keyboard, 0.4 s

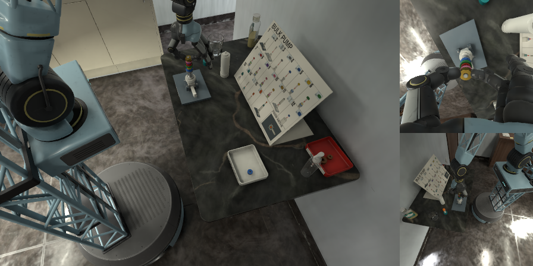R -73 639 801, 0 100 1, 99 0 -15, 18, tips 0 -23 158, 30 95 176, 0 18 159, -30 94 176. Camera 1551, -3 83 55, 100 4 0

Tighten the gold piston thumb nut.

> f1 e26 x15
